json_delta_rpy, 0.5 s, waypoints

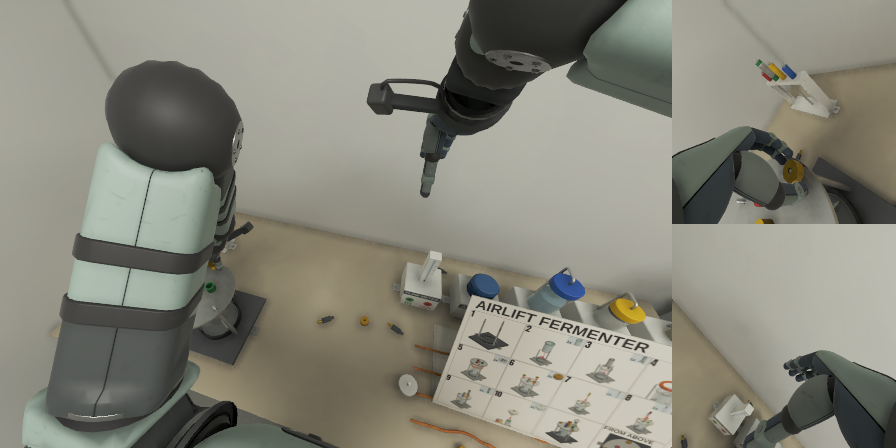R 457 -23 512, 0 0 -100, 100 0 0, 81, tips 13 -10 103, 18 89 104, 3 90 105, -11 90 102. L 379 422 198, 0 1 -100, -27 -96 -1, 33, tips 12 -17 104, 20 -62 105, 5 -63 105, -8 -34 55. Base. Camera 131 23 717, 66 19 -73, 28 -96 0

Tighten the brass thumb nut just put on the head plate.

{"right": {"position": {"x": 0.1, "y": 0.2, "z": -0.1}}, "left": {"position": {"x": -0.9, "y": 0.2, "z": -1.0}, "rotation": {"roll": -0.1, "pitch": 0.0, "yaw": -0.2}, "grip": 0.27, "thumb": {"thumb_x": 0.1, "thumb_y": -5.9, "thumb_z": 0.0}, "index": {"index_x": 0.0, "index_y": 4.0, "index_z": 0.0}, "middle": {"middle_x": 0.0, "middle_y": 5.8, "middle_z": 0.0}, "ring": {"ring_x": 0.0, "ring_y": 0.3, "ring_z": -0.4}}, "base": {"forward": -0.1, "left": 0.1, "turn_left": 0.0}}
